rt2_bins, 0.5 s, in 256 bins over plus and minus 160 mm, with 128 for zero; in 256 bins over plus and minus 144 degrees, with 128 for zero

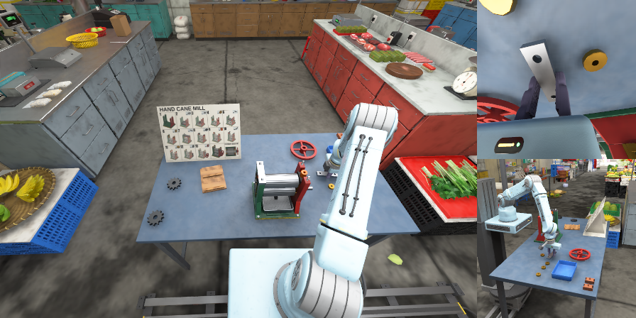R 552 -274 27, 0 -1 -100, -100 10 0, 25. Base. Head 0 49. Camera 18 184 779, 65 0 -76, 0 -100 0

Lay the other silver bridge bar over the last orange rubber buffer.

0 128 128 146 128 128 128 200 128 128 128 128 128
